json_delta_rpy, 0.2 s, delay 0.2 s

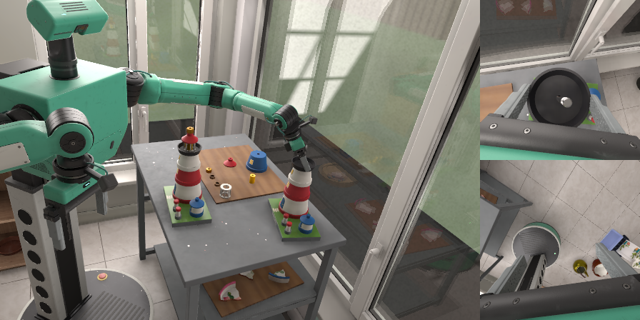R 413 -358 426, 0 0 -100, 0 -100 0, 110. L 722 468 258, 45 22 -86, 45 -89 0, 93. Base. Camera 874 -805 945, -27 83 -50, 93 36 11

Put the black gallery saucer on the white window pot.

{"left": {"grip": 1.00}}
